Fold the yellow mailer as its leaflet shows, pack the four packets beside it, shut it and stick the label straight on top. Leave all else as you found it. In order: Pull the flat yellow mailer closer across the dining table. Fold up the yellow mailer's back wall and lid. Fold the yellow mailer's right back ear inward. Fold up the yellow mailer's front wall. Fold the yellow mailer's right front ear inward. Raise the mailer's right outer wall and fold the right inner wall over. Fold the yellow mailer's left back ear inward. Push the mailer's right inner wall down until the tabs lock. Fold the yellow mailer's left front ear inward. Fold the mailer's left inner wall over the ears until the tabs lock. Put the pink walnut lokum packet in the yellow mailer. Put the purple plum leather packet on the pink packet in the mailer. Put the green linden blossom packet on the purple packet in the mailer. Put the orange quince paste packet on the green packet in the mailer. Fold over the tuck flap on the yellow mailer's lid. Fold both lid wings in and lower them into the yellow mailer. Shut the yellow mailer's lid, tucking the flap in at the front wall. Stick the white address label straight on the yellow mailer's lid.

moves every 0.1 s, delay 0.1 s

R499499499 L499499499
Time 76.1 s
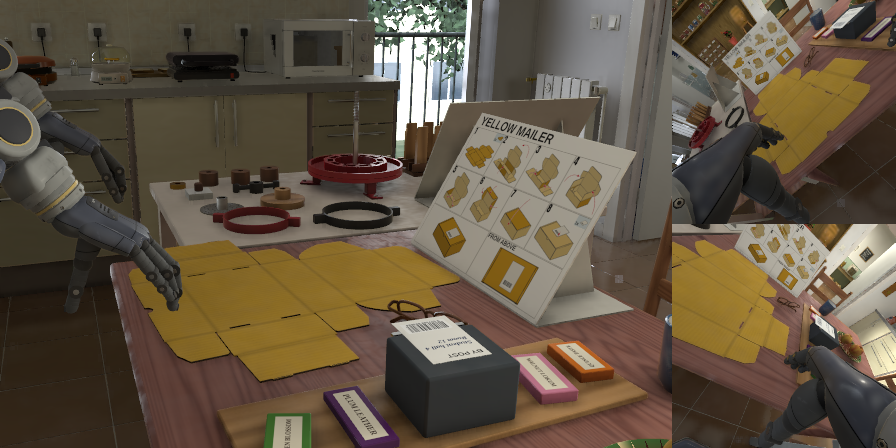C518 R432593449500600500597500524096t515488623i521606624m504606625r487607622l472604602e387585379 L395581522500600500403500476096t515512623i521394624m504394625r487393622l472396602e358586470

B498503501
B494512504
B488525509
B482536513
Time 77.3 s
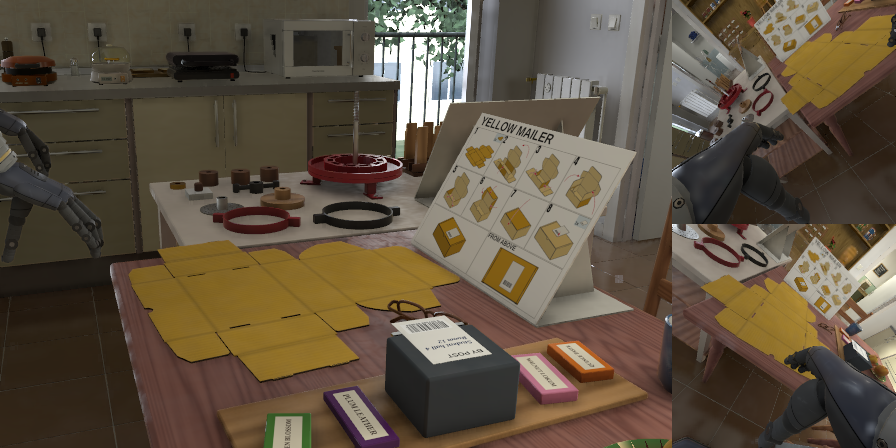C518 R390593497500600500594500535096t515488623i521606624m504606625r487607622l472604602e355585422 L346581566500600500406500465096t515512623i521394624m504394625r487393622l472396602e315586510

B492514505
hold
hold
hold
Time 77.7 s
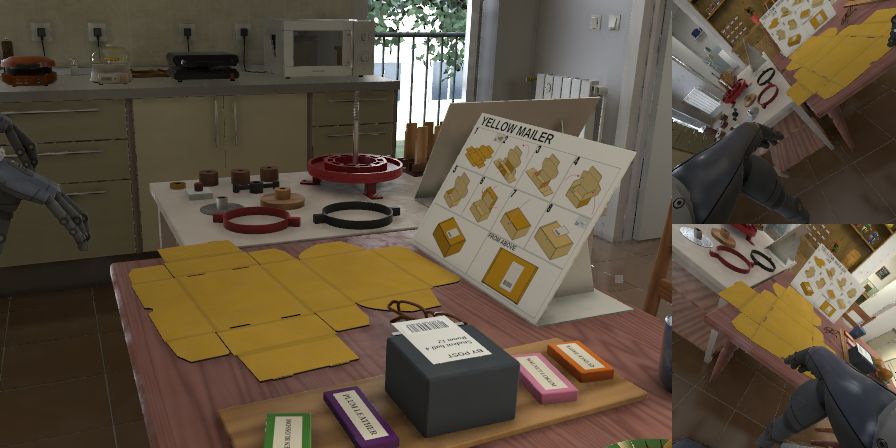C518 R387593499500600500593500536096t515488623i521606624m504606625r487607622l472604602e352585425 L343581568500600500407500464096t515512623i521394624m504394625r487393622l472396602e311586512

hold
hold
hold
hold
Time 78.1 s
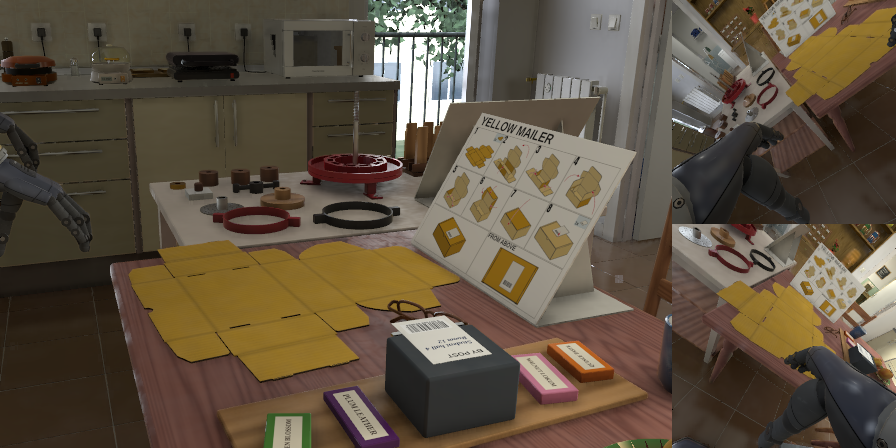C518 R387593500500600500593500536096t515488623i521606624m504606625r487607622l472604602e352585425 L342581568500600500407500464096t515512623i521394624m504394625r487393622l472396602e312586512

hold
hold
hold
R502499498501501501500t500503501i500499500m500499500r500499500l500499500 L504501497t500498500i500501500m500501500r500502500l500501501
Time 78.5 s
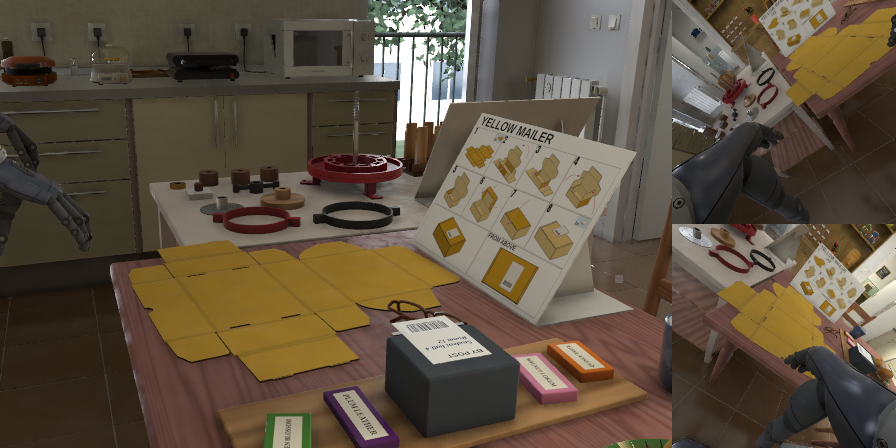C518 R387593500500600500593500536096t515488623i521606624m504606625r487607622l472604602e352585425 L343581568500600500407500464096t515512623i521394624m504394625r487393622l472396602e311586512

R507499497502502502500t500507502i500496501m500498500r500497500l500498501 L509502494t500493502i500504501m500502500r500504500l500503502
R514498495503504504500t500503501i500498501 L518504490t500495501m500504500r500504500
R520498494504505507500t500508502i500495501m500496500r500497500l500499501 L526506487500499500500i500504501m500504500r500503500
R527497493505507509500t500499500i500499501m500497500l500498501 L534509484t500498500m500501500r500503500l500502501
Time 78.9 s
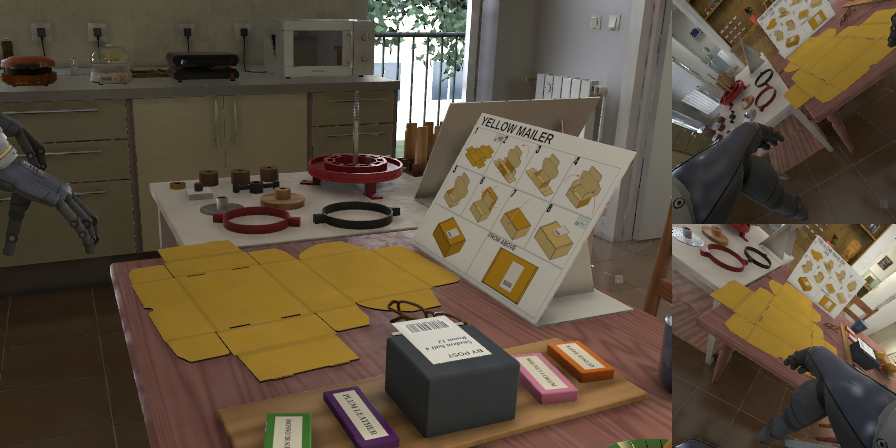C518 R393593498493600504595505531095t515493625i521602625m504604625r488603622l472603603e353585426 L350583565500600499407499464094t515506624i521398625m504397625r488397622l472399604e309586508

R532497491506509510500t500499500i500499500m500497500r500498500l500499501 L540511481t500493501i500505501m500501500r500504500l500503502
R534497490508510510500t500498499l500499501 L544512479501499499500t500498500i500501500
R535497489508510510500i500499500m500499500r500498500l500501500 L545512478t500493501i500503500m500503500r500504500l500503501
R535497490509511510500t500505501i500498501m500499500l500498501 L545512478500499499500t500500499m500503500
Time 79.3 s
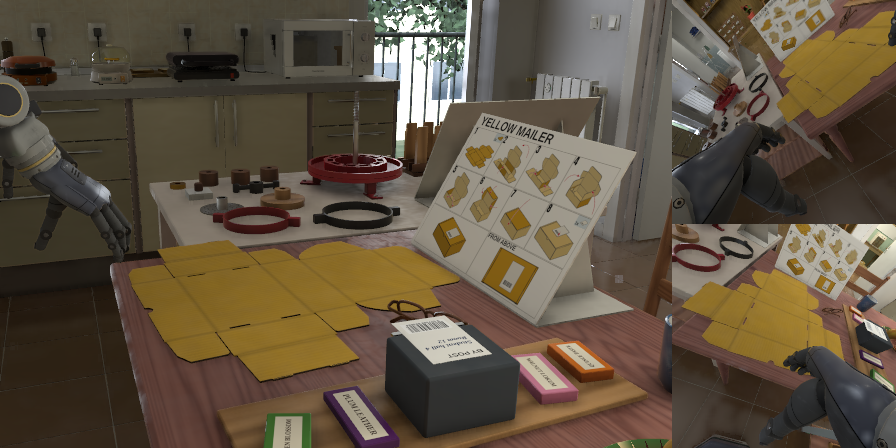C518 R407592495479596517597518518094t515492624i521601625m504601625r488601622l472601604e356584429 L369589556500600500407500462087t515502625i521402626m504398625r488402622l472403606e304586506

R535497490509512510500t500502500i500498500m500498500r500498500 L546512479t500499500i500504500m500505500r500503500l500501500
R535497489509512509500t500504501i500497500 L546512479500499500500m500505500
R535498489509512509500t500499499i500499499m500497500r500498500 L545512479t500496500i500501500m500501500r500503500l500499500
R535498489509512509500t500502501i500500501m500498500l500499501 L544512479501499499500t500487501i500504501m500502501
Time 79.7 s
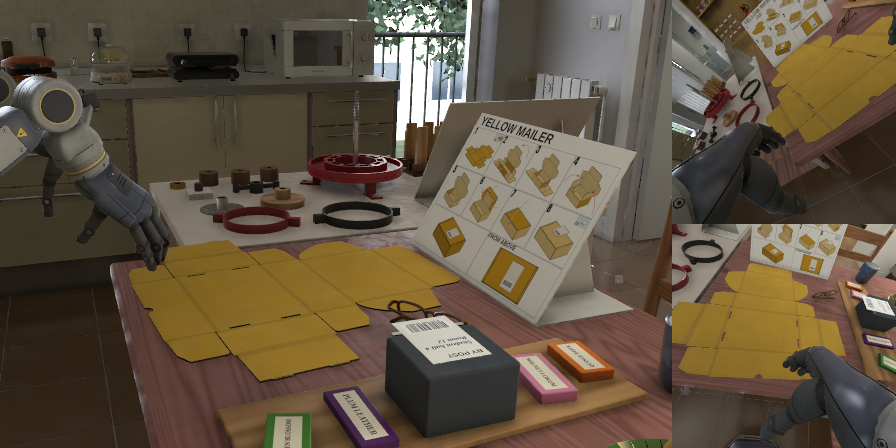C518 R423591491470589534595531504087t515496625i521598626m504599625r488599622l472600605e362582433 L390594547499600500408499461081t515501625i521406626m504404625r488405622l473407608e308586511

R534497490510513508500t500508501i500496501m500497500r500498500l500498501 L543511479t499500500i500499500m500501500r500503500l499499500
R533497490510513508500t500499500i500499500m500499500 L542511480500499499500t500495500i500504500m500504500
R533498490510513508500t500504501i500495500m500498500r500498500 L541511481500498499500t500503499i500499499m500502499r500503500l500502501
R533498490510514507500t500496498i500507498m500499500 L540511481i500502499m500505500
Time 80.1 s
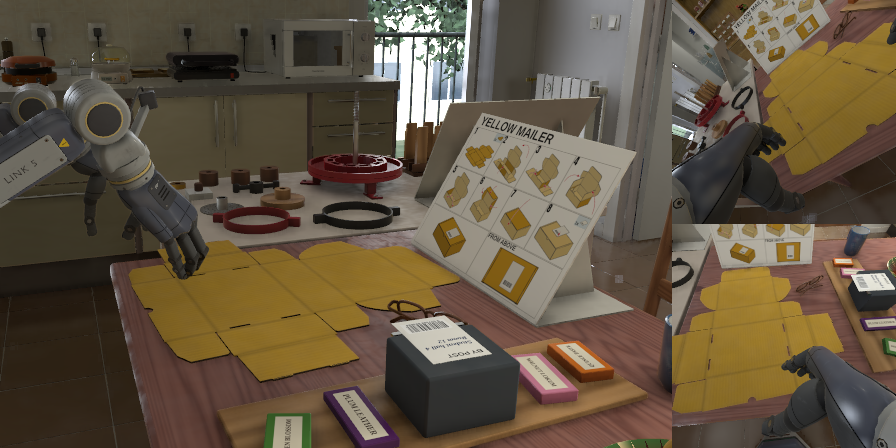C518 R438589488467578553590544492082t515498626i521593628m504597625r488598622l472596606e369579437 L409600538500600500409500459072t515494625i521408626m504406625r488408622l472407608e318585516

R532498490509514506500t500500499i500507498m500498500r500498500l500501500 L540510481t500500499i500499500m500502500r500503500l500502501
R531498490509514506500t500498498m500499500 L539510482500499499500t500490500i500505500m500504500
R531498490510514506500t500501499i500501498m500498500r500498500l500499500 L538510482t500499500i500501500m500501500r500503500l500502501
R531498490510514506500t500505501i500505499m500498500 L536510482t500494500i500505500m500503500
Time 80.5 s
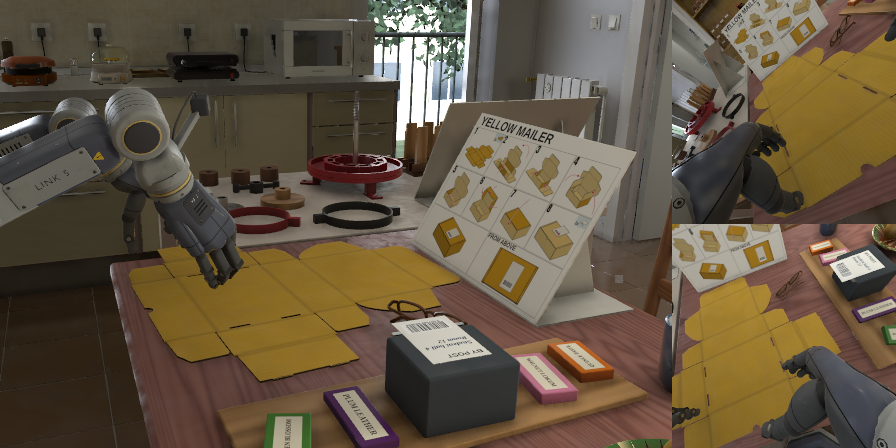C518 R453588484473565571582554481082t515498624i521596627m504595625r488596622l472596606e376575439 L427605530500600500409500458065t515490625i521411626m504410625r488411621l472409609e330583519

R530498491510514506500t500514501i500499500m500495500r500498500 L536509483500499500500t500502500i500502500m500503500r500503500l500503501
R530498491510514505500t500501500i500500499m500499500 L534509484t500497500i500501500m500501500
R529498491509515505500t500498499i500499499m500499500r500498500l500499501 L533508485500499499500t500492500i500503500m500502500r500503500l500503500
R528498492509515505500i500500499 L531508485t500499500i500499500m500501500
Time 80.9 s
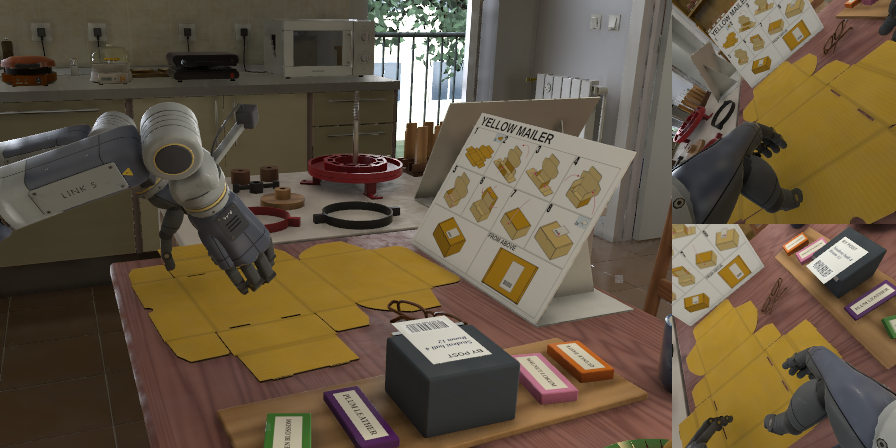C518 R467587481484552584571565473075t515504625i521595626m504592625r488594622l472595607e382572440 L443609523499600500410499457062t515489625i521412626m504412625r488414621l472412610e343577519

R529498492509515504500t500499499i500498499m500498500r500498500l500498501 L529507486t500494500i500504500m500503500r500504500l500503500
R528498492509515503500t500501500i500496500 L526506488t500503500m500503500l500502500
R527498492509515504500t500502500m500497500r500497500l500497501 L522505490t500500499i500504500m500505500r500504500l500504500
R523498493508513503500t500503500i501500500m500499500 L514504493500499499500t500501500i500504500m500505500
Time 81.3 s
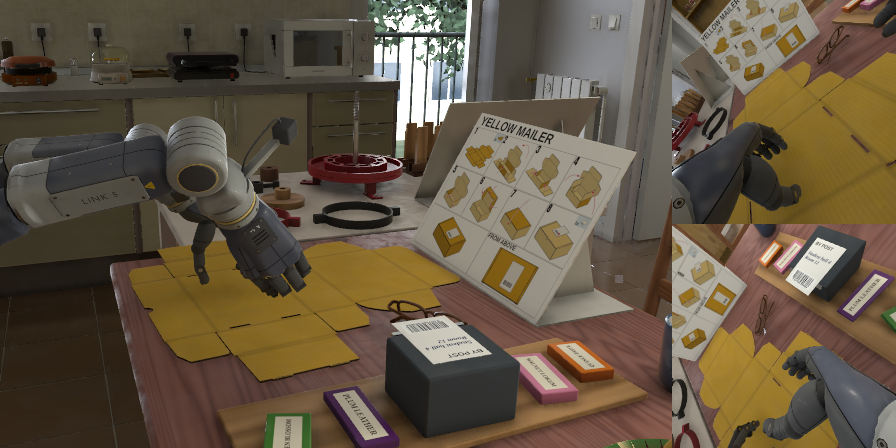C518 R481586478501539592560573468074t515503624i521593626m504591625r488592621l472593608e387568441 L455612518500600500410500457056t515487624i521416626m504415625r488418621l472416609e353571517

R519498495506511502500t500508500i500498500m500499500r500497500l500498501 L507502496t500498500i500501500m499500500
R513498497504508502500t500502500i500498500m500498500 Lt500492500i500504500m500501500
R507498498503505501500i500496500 Lt500499500i500501500m500501500
Lt500502500i500502500m500503500
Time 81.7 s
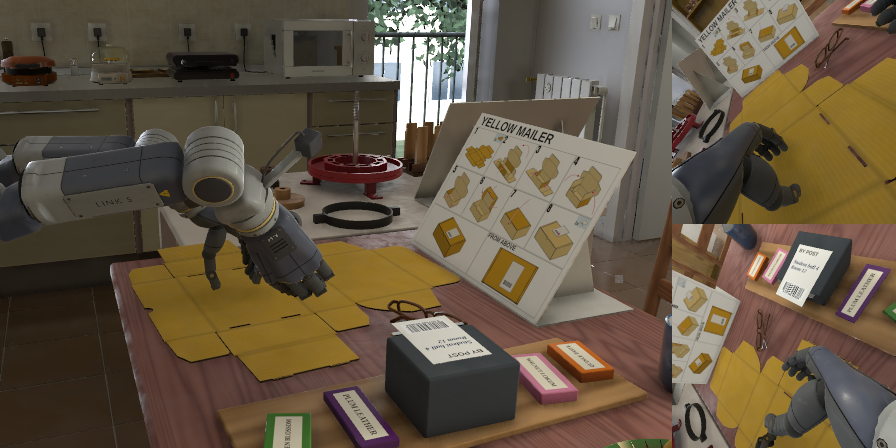C518 R488585476512532594554578467068t515507624i521591626m504589625r488589621l472591609e389566441 L457613517500600500410500456049t515482624i521420626m504418625r488419622l472418609e355570517

R500499500i500497500
L499499500
hold
R498500500
hold
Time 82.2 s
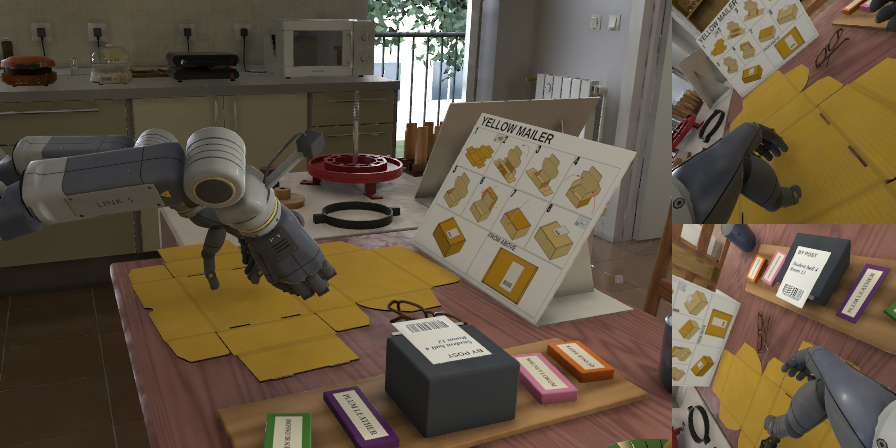C518 R488585476512532594554578467067t515506624i521588626m504588625r488589621l472591609e389566441 L457613517500600500410500456051t515486624i521420626m504420625r488419622l472418609e355570517

L498499500
L498498500
R499499500
hold
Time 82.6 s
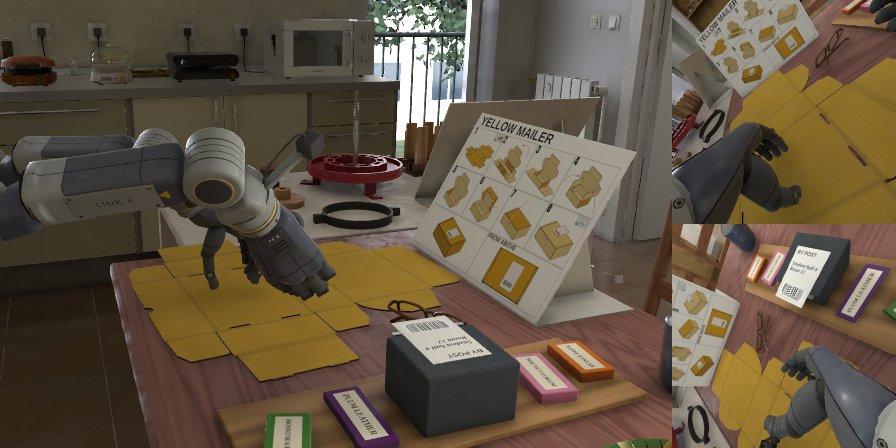C518 R488586476512532594554578467067t515506624i521588626m504588625r488589621l472591609e389566441 L457613517500600500410500456052t515486624i521420626m504420625r488419622l472418609e355570517

hold
L499508501
L499517501
L499521501
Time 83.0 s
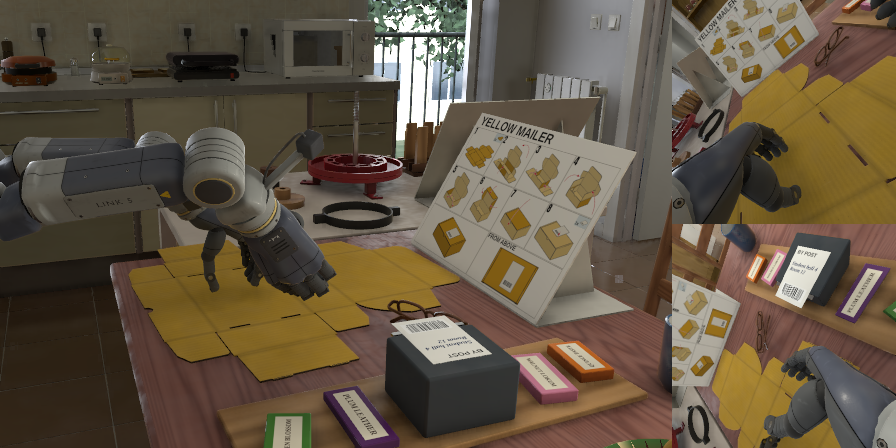C518 R488586476512532594554578467067t515506624i521588626m504588625r488589621l472591609e389566441 L457617517500600500410500456052t515486624i521420626m504420625r488419622l472418609e354570517

L499518500
L499511500
L496510500500500501500i500499500
L493510499
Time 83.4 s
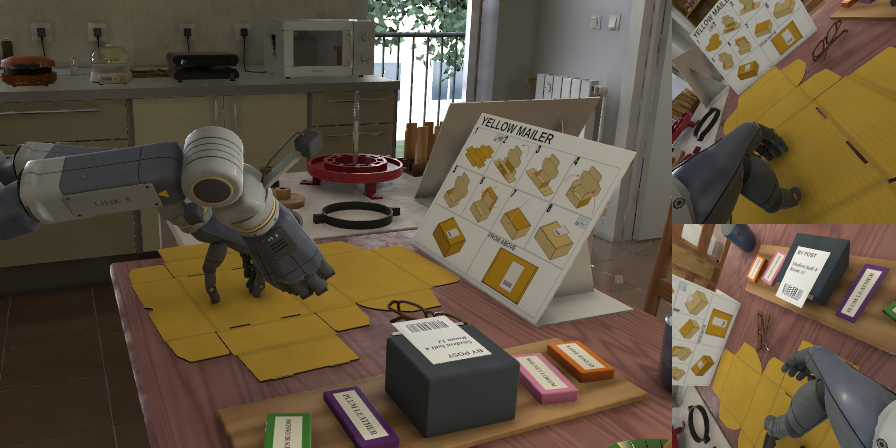C518 R488585476512532594554577467067t515506624i521588626m504588625r488589621l472591609e389566441 L457619517501600500410501456053t514488624i521420626m504420625r488419622l472418609e355570517

L488510497500500501500
L480510494
L473509491t501503501
L468509489t501507501i501501500
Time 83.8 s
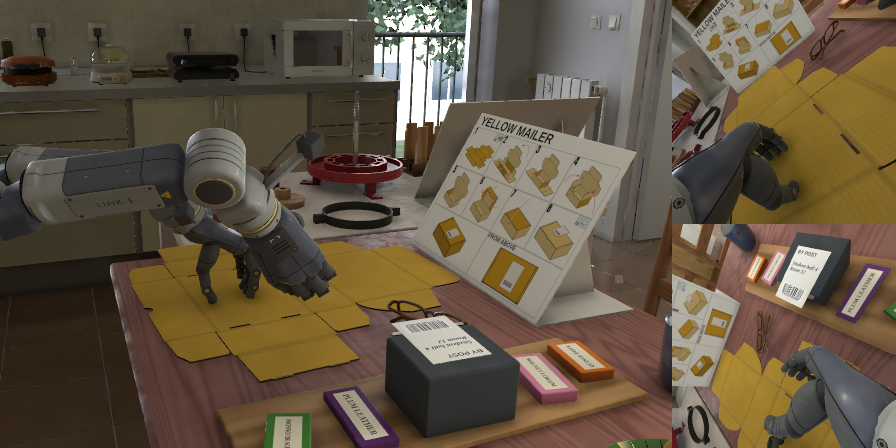C518 R488586476512532594554578467067t515506624i521588626m504588625r488589621l472591609e390566441 L452619515501600500410501456046t515479624i521419626m504419625r488419622l472418609e349574516

L465509488500501502500t500509501
L463509487t500512501
L461509486t499515501i500502499
L460509485500501502500t498515501m501502500
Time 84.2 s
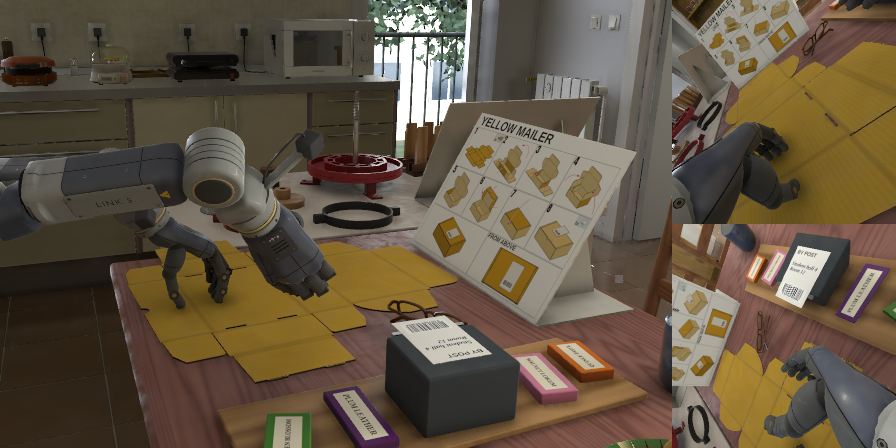C518 R488586476512532594554578467067t515506624i521588626m504588625r488589621l472591609e390566441 L439619510501600500410501457046t517480624i522420625m504419625r488419622l472418609e337580515

L460509485t498516501i499501500
L462509486t498516501i500499501
L465509487t497516501
L469509489t497515500
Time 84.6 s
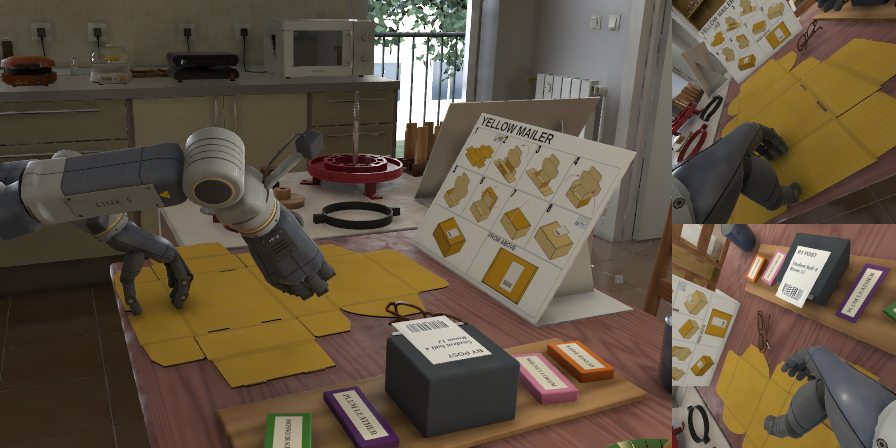C518 R488585476512532594554578467067t515506624i521588626m504588625r488589621l472591609e390566441 L425619504501600499409501458049t516484624i521420626m505421625r488419622l472418609e325584514

L472510491501501501500t497515500m499499500
L478510493t498515499
L484510494
L489510496t497516499i499500499
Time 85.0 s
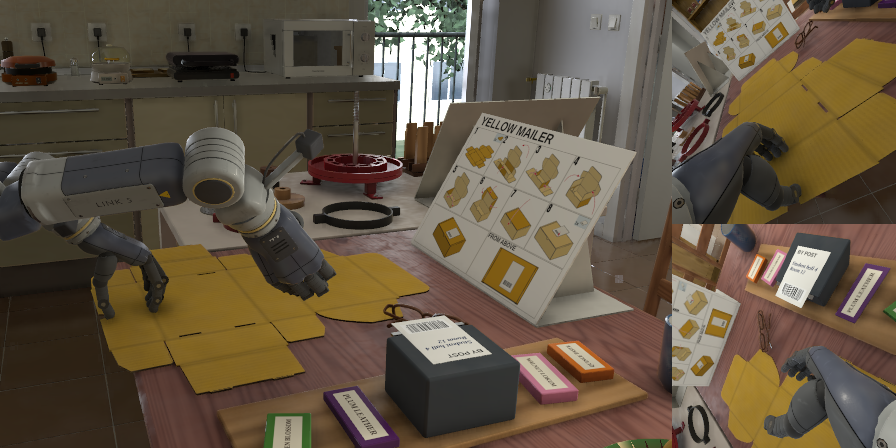C518 R488585476512532594554577467067t515506624i521588626m504588625r488589621l472591609e390566441 L418619501502600500409501458050t516485624i521420626m504420625r488419622l472418609e319586513

hold
Li499500500
L493509499t499504500i500502500
L494507499t500497500i500504500m500502500
L496499500t501494500i500505500
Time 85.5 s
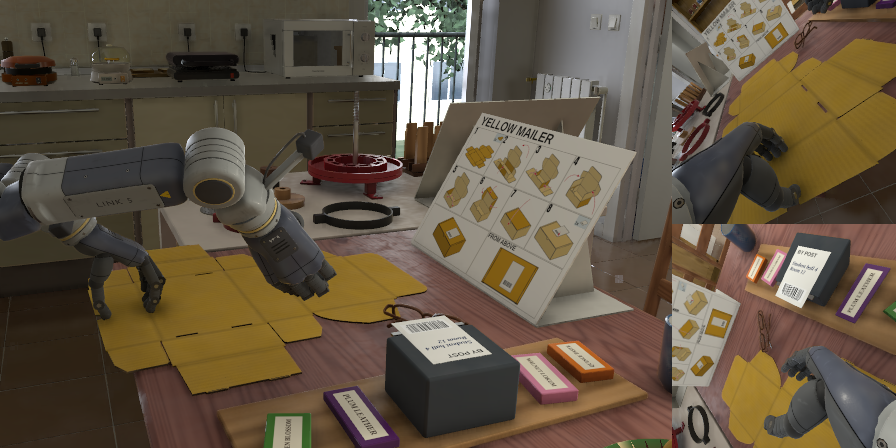C518 R488585476512532594554577467067t515506624i521588626m504588625r488589621l472591609e390566441 L417619501502600500409502458050t515484624i521419625m504420625r488419622l472418609e318586513

L502490503t500497500i500504500r500506500l500505500
L517486508t500500501i500500501m500501500r500504500l500504500
L531490513t500505500i500496500m500498500r500499500l500499500
L540496516500501500500t500508500i500494500m500495500r500494500l500494500
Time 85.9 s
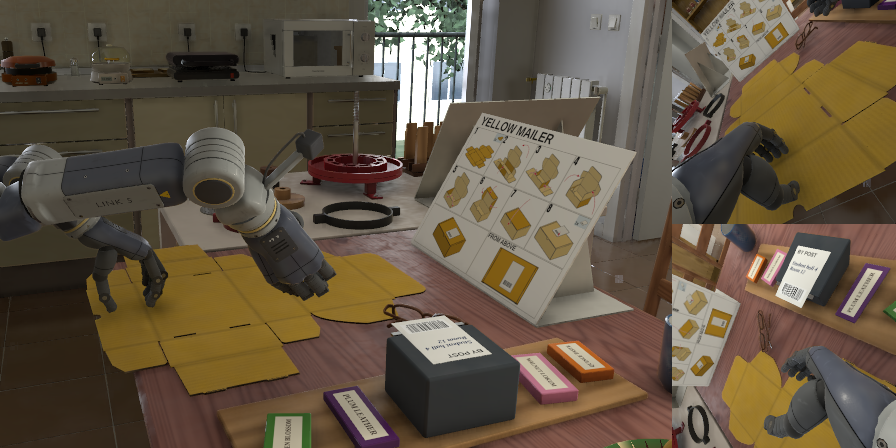C518 R488585476512532594554577467067t515506624i521588626m504588625r488589621l472591609e390566441 L422616503500600500409500458045t515482624i521423625m504421625r488423622l472421609e326584514

L545498518t500505500i500496500m500497500r500495500l500495500
L548498519t500506500i500495500m500496500r500495500l501497500
L548498519l500497500
L546499518500501499500t500504500i500497500m500497500r500496500l501499500
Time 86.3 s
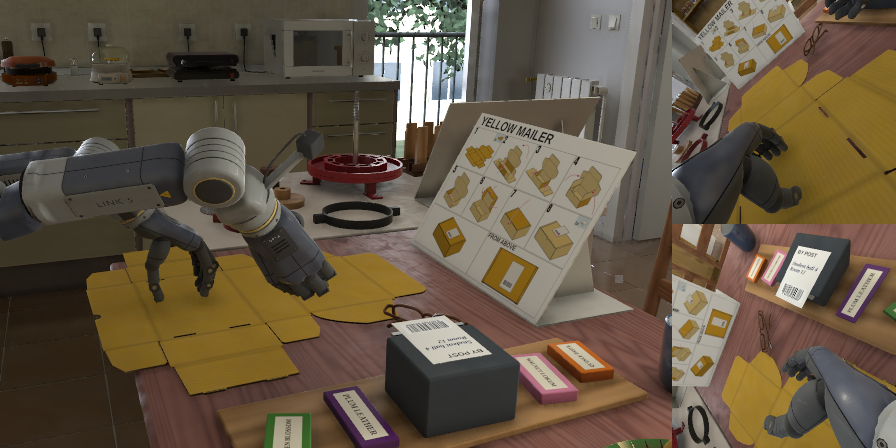C518 R488586476512532594554577467067t515506624i521588626m504588625r488589621l472591609e389566441 L442616511499600500409499459057t515489624i521417625m504417625r488417622l472415609e344577516

L542501516t500503500i500497500m500497500r500497500l500496500
L532505513
L523509509i500499500l500498500
L512514504
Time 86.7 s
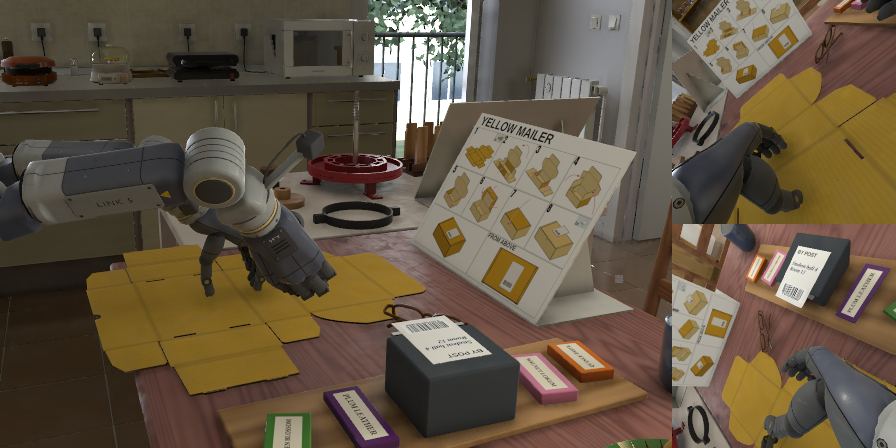C518 R488586476512532594554578467067t515506624i521588626m504588625r488589621l472591609e389566441 L459617518499600500408499460064t515492624i521414625m504414625r488413622l472411609e357568517

L503516501
L498513500
hold
L493513499m501499501
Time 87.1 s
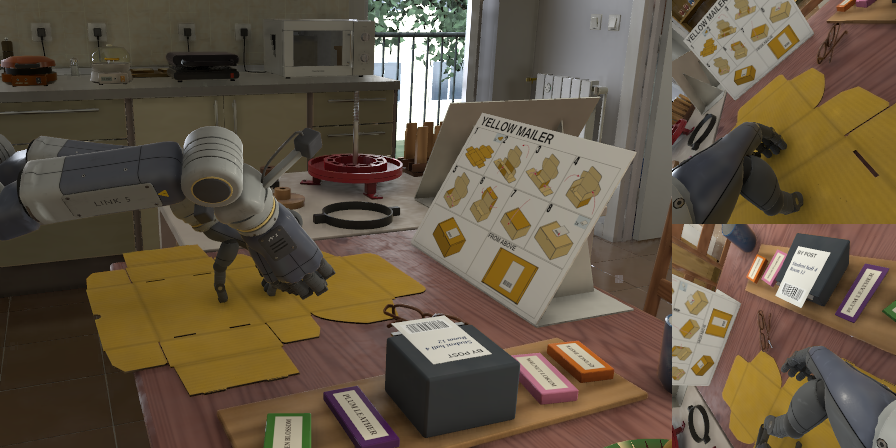C518 R487585476512532594554577467067t515506624i521588626m504588625r488589621l472591609e389566441 L462619519501600500408501460065t514494624i521414625m504414625r488413622l472411609e359566517

L490513498t501498501
L485513497i501499500m501499501
L480513495
L475514494t501503500i501500500m500502500e481515503
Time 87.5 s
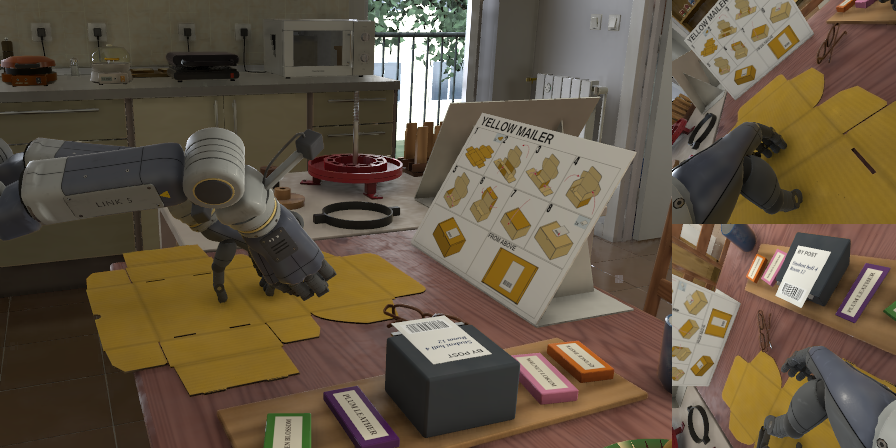C518 R488586476512532594554577467067t515506624i521588626m504588625r488589621l472591609e390566441 L460619518501600500408501460059t515486624i521413625m504411625r488413622l472411609e356569517

L472514493t501510500i500501500
L470514492500499502500t500515501
L470513492t499518501i499500500m500503500
L471513492t498520500
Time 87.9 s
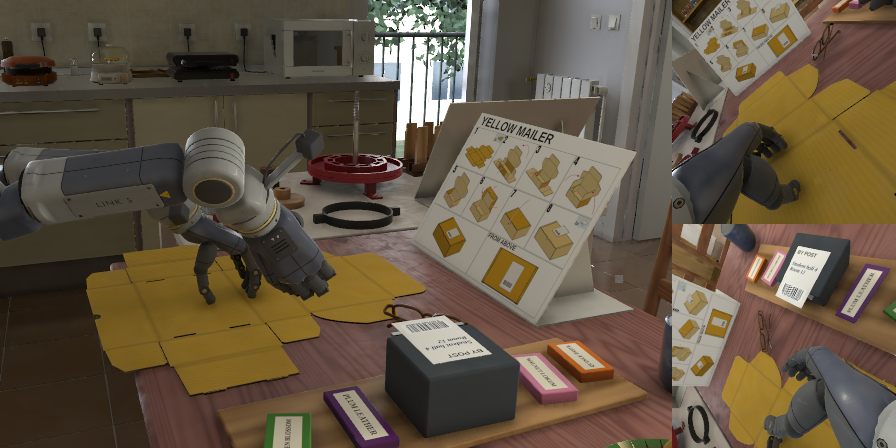C518 R488585476512532594554577467067t515506624i521588626m504588625r488589621l472591609e390566441 L451619515502600499409501459054t517482624i521414625m504411625r488413622l472411609e347575517

L472514492t498521500
L473514493501499502500t497522499
L476514494t497521499
L480514495t496520498m499502500
